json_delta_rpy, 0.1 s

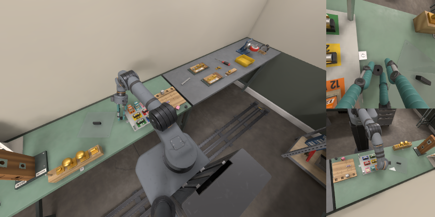R 581 157 28, -37 44 -82, -52 63 58, 33. Base. Camera -1 129 842, 47 -32 -82, -56 -83 0

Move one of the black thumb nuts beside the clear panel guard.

{"arm": {"position": {"x": 0.0, "y": -0.1, "z": -1.8}, "grip": 0.00}}
